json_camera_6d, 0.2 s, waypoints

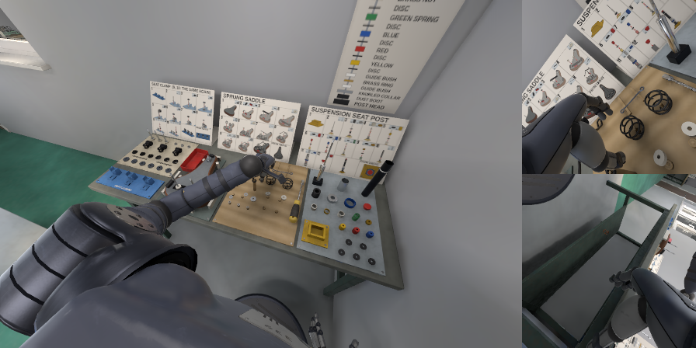R 233 501 552, 52 -41 75, -86 -21 47, 96, tips 15 -12 123, 21 106 124, 4 106 125, -13 107 122, -28 104 102. L 23 -5 755, -3 48 88, -45 78 -44, 64, tips 15 -7 124, 24 -87 126, 6 -86 125, -10 -40 66, -22 -39 60. Head 32 49. Camera 1448, 0 -66 -75
{"right": {"position": [0.233, 0.501, 0.552], "rotation": [0.034, 0.890, 0.455, -0.855, -0.210, 0.474], "gripper": 0.096, "thumb": [0.015, -0.012, 0.123], "index": [0.021, 0.106, 0.124], "middle": [0.004, 0.106, 0.125], "ring": [-0.013, 0.107, 0.122], "little": [-0.028, 0.104, 0.102]}, "left": {"position": [0.023, -0.005, 0.755], "rotation": [0.891, 0.409, -0.194, -0.452, 0.776, -0.441], "gripper": 0.064, "thumb": [0.015, -0.007, 0.124], "index": [0.024, -0.087, 0.126], "middle": [0.006, -0.086, 0.125], "ring": [-0.010, -0.040, 0.066], "little": [-0.022, -0.039, 0.060]}, "head": [0.551, 0.849]}

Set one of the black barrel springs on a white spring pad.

{"right": {"position": [0.233, 0.501, 0.552], "rotation": [0.035, 0.889, 0.456, -0.855, -0.210, 0.474], "gripper": 0.096, "thumb": [0.015, -0.012, 0.123], "index": [0.021, 0.106, 0.124], "middle": [0.004, 0.106, 0.125], "ring": [-0.013, 0.107, 0.122], "little": [-0.028, 0.104, 0.102]}, "left": {"position": [0.044, -0.007, 0.773], "rotation": [0.906, 0.401, -0.138, -0.420, 0.799, -0.430], "gripper": 0.064, "thumb": [0.015, -0.008, 0.124], "index": [0.024, -0.087, 0.126], "middle": [0.006, -0.086, 0.125], "ring": [-0.010, -0.040, 0.066], "little": [-0.021, -0.039, 0.060]}, "head": [0.551, 0.850]}
